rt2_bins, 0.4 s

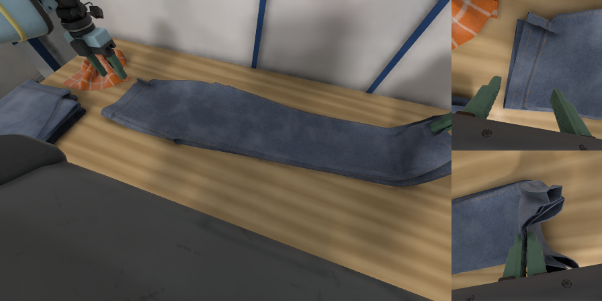R 622 -356 932, 8 14 -99, 1 -99 -14, 4. L 547 530 909, 0 -12 -99, 0 -99 12, 70. Base. Head 20 58. Camera 187 23 1274, 50 18 -85, 34 -94 0

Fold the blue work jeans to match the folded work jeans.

0 126 168 170 120 122 128 251 128 128 128 128 128 128 92 128 128 128 128 128
